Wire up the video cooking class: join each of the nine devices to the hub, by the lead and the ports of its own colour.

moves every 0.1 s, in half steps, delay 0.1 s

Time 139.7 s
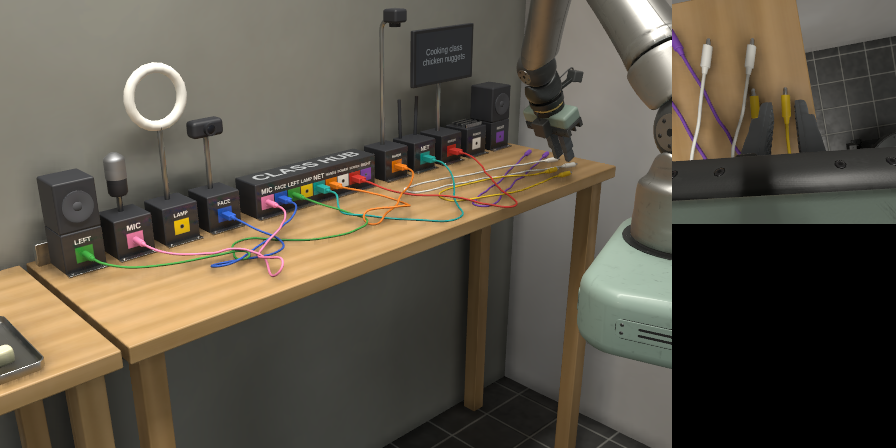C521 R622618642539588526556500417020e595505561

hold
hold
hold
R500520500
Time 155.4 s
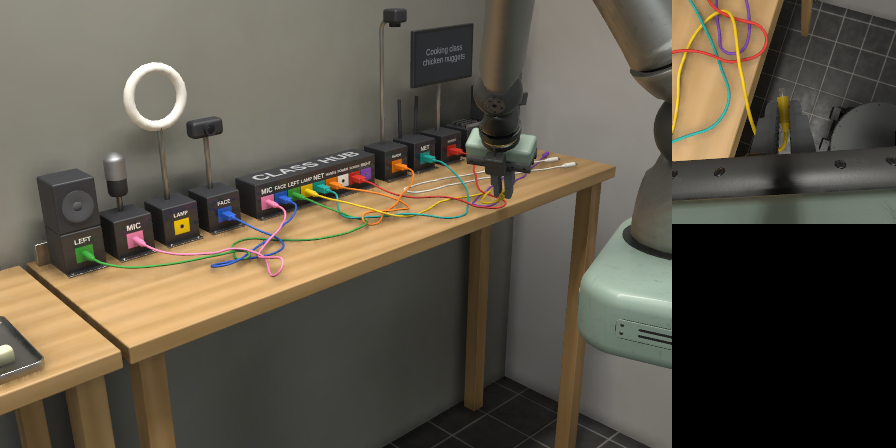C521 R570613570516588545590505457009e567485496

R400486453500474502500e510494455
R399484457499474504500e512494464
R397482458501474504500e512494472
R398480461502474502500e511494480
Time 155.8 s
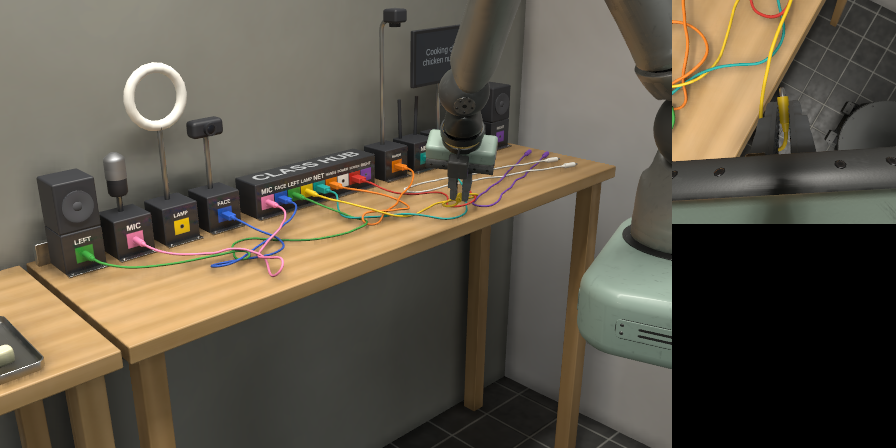C521 R548610559505588547597507475009e569484486

R396478462500472502500e509496488
R395478464499472504500e506498493
R395478464499472504500e500500498
R395478466501472504500e496502501
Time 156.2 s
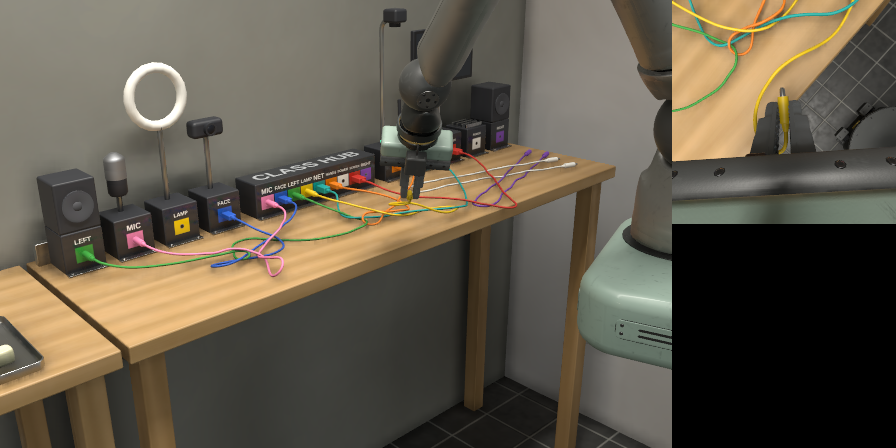C521 R525605550494588547599509496009e570483483

R393482474501472504500e486506509
R393484482499474504500e478512516
R390488489499476504500e470518522
R390492498500478502500e463524529
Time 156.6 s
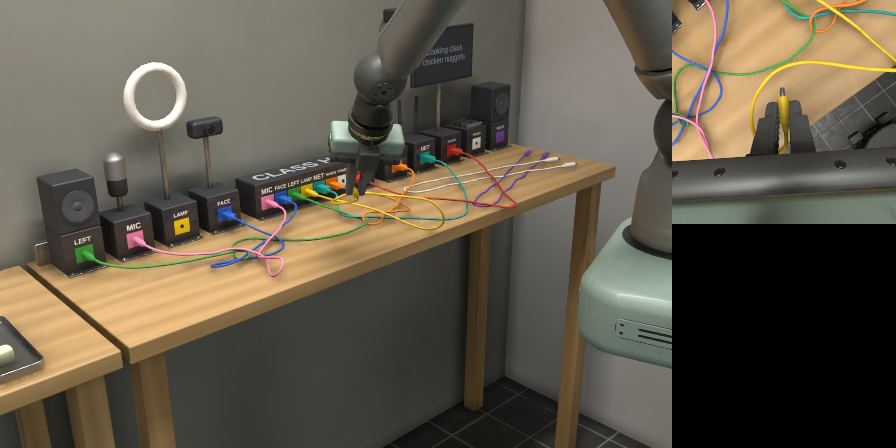C521 R502601545482588545598512516009e568485484

R390494508500480502500
R390496514499480504500
R390498514499480504500
R392498517499480504500
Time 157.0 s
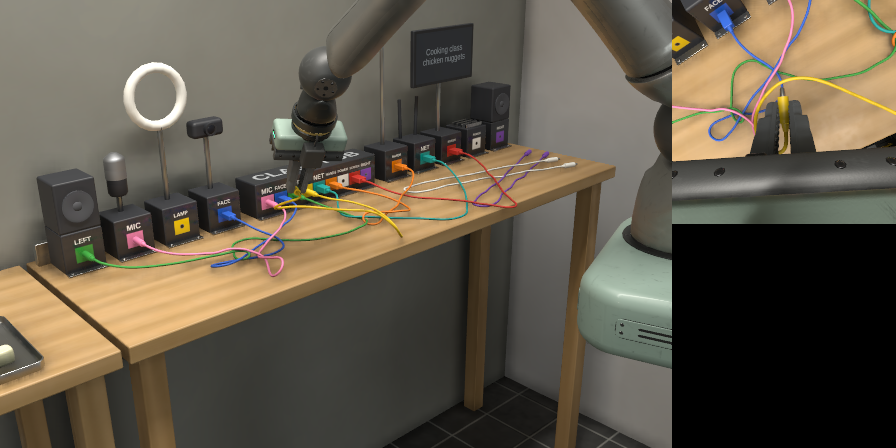C521 R477600546475588541594513531009e558491491

R390500516499480504500
R394504517500482502500
R402518517500480502500
R410536517499478504500
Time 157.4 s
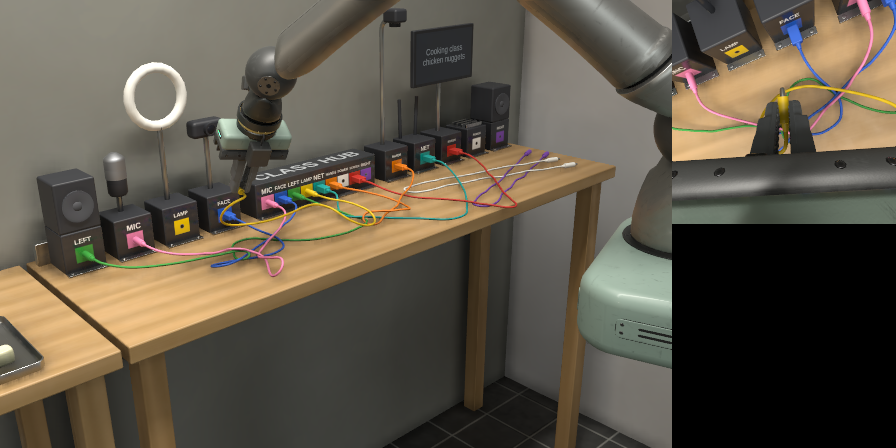C521 R451601549467588536588514546009e545505503

R424552518499478504500
R434560518499480504500
R451560518499484504500
R465554517500486502500
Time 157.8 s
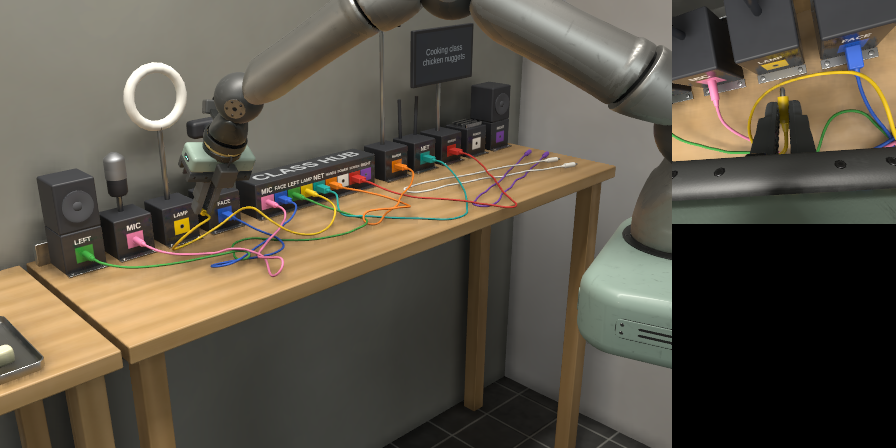C521 R437613553461587529580517557009e537521512

R478544516500490500500
R487532511500494500500
R495516505
hold
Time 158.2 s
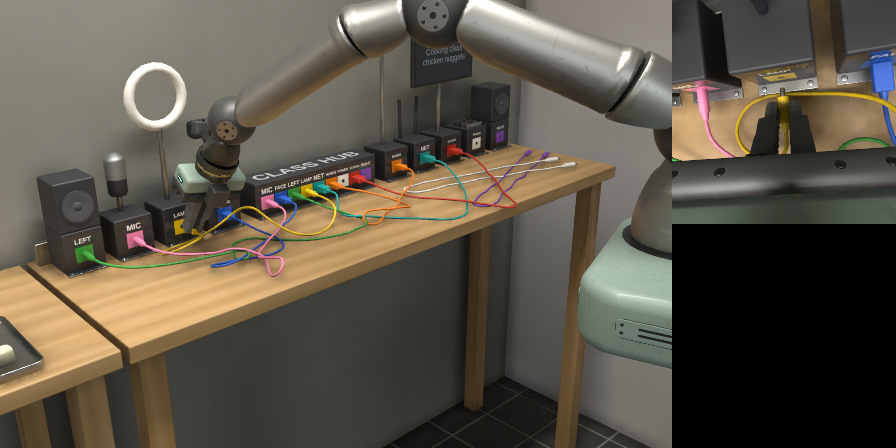C521 R433620555459587527577517561009e535527515

R500500500
hold
hold
hold
R497500505500498502500
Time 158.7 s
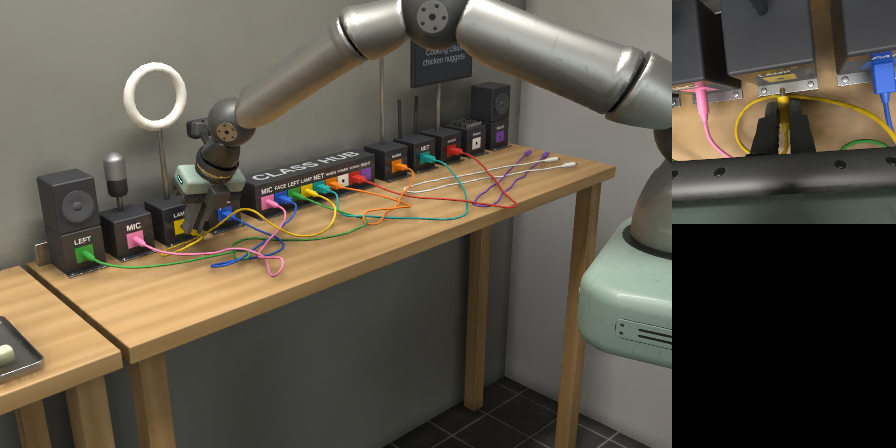C521 R433620555459587527577517562009e534528516

R492500510
R491502512
R492502510
R491500514
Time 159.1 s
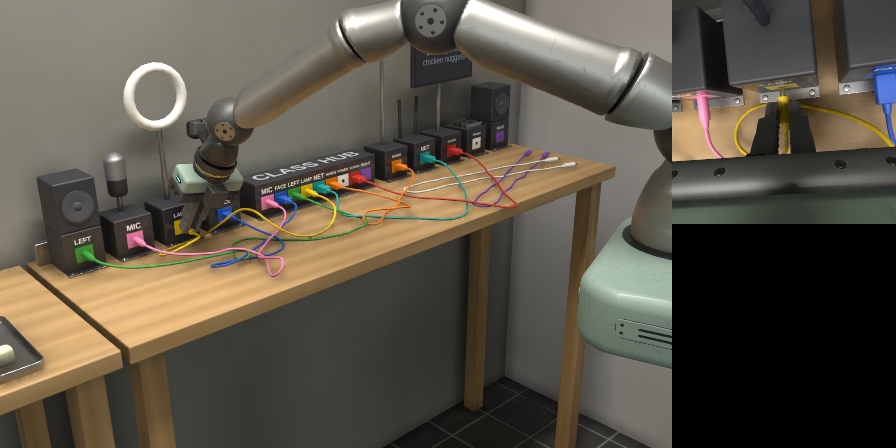C521 R432621557458587527576518562009e534530517

R487500520502500500500
R484500525503500503500
R485502523
R487502520503500503500
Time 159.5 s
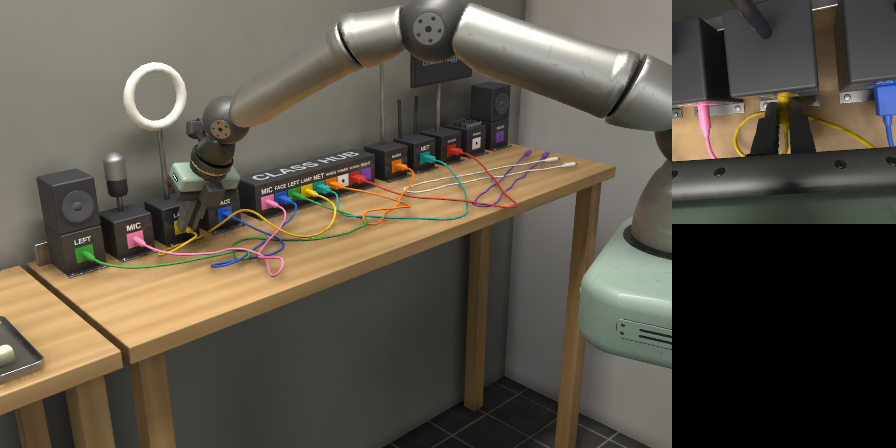C521 R430620559459587526576517563009e534533519

R487502520
R487502520505502505500
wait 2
R493502515
R496502509503500503500
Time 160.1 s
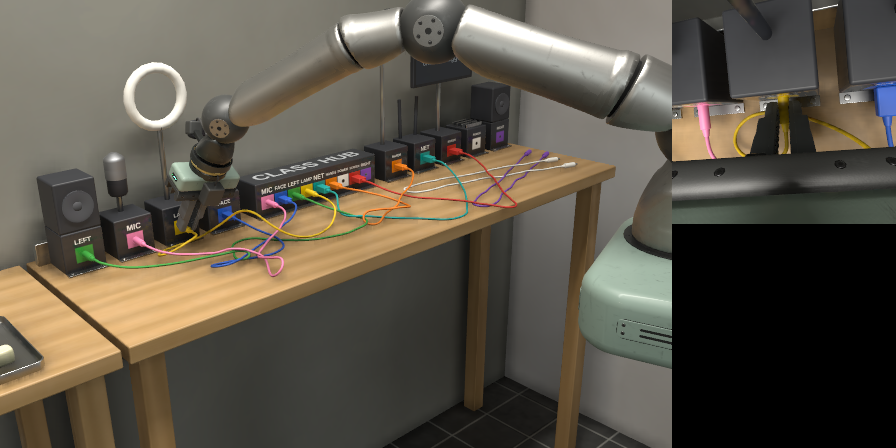C521 R430620559459587526576517563009e533533519

R497500503
R500500500502502502500
hold
hold
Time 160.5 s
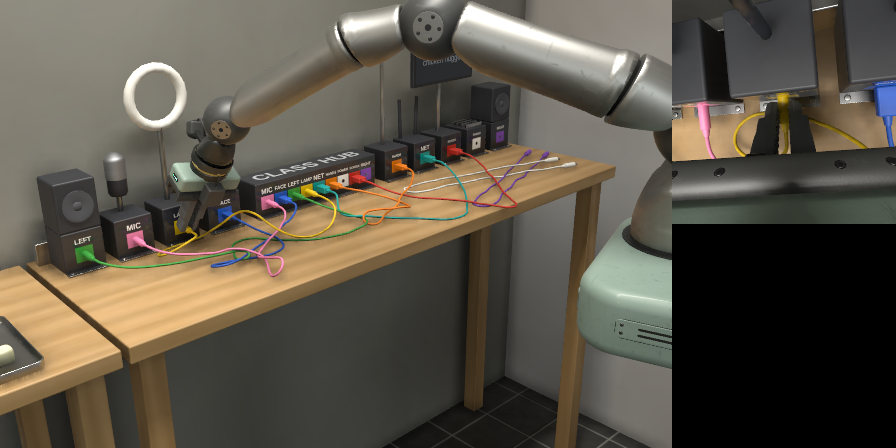C521 R430620559458587526576518563009e534532519

hold
R500500500500500500510
R500500500500500500507
hold
hold
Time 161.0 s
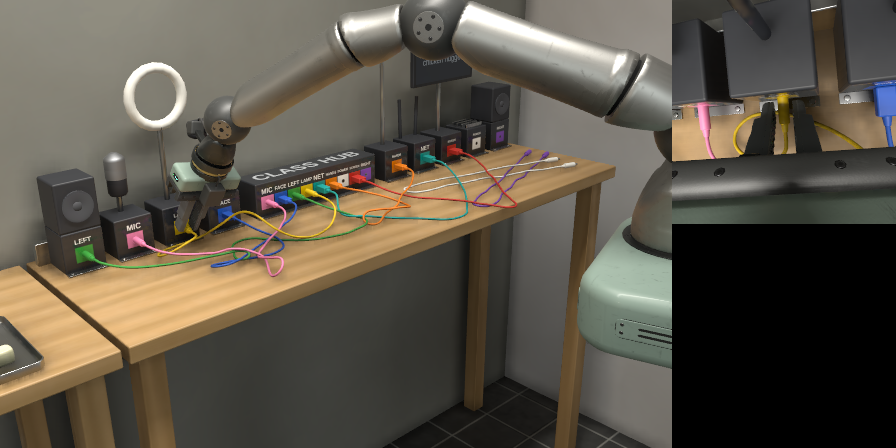C521 R430620559458587526576518563016e534532519

R505492497
R514474493
R524456495500506498500
R534446506500520498503
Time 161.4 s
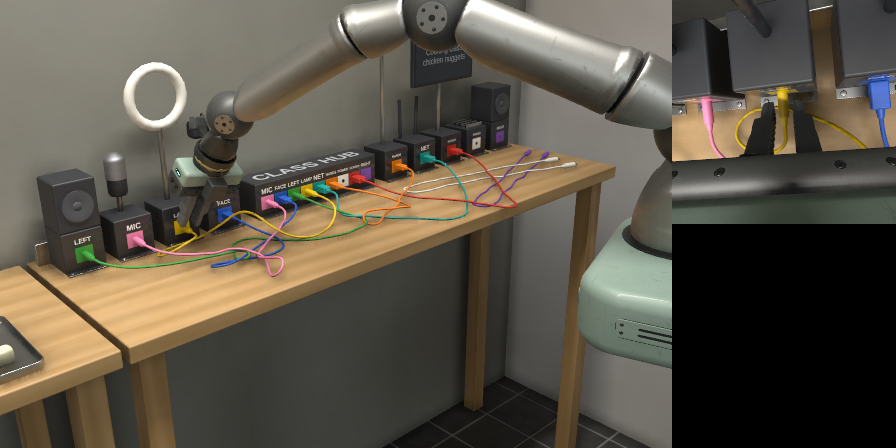C521 R432617558458587527576518562016e535529518

R547448519502530498504
R564454533503534497500
R578468544501532496500
R587484552501528496500
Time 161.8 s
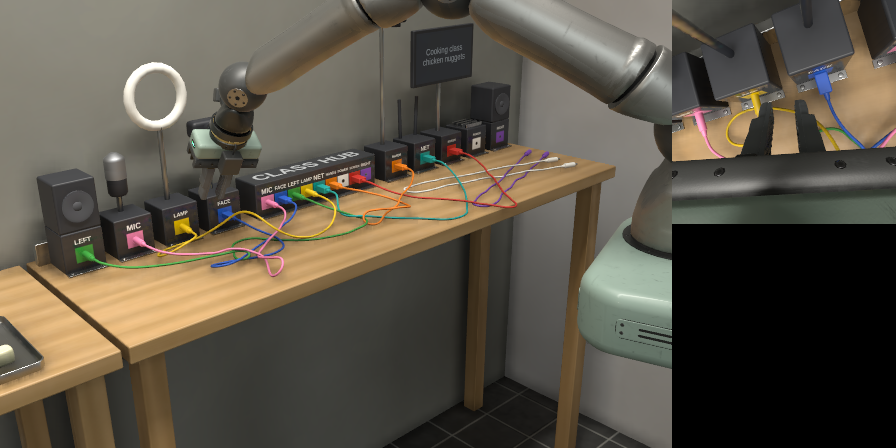C521 R444606563466587536588516544020e539517512

R592496556501524496500
R594500556500522498500
R596500556500522498500e530466511
R596500555501522496500e528470512
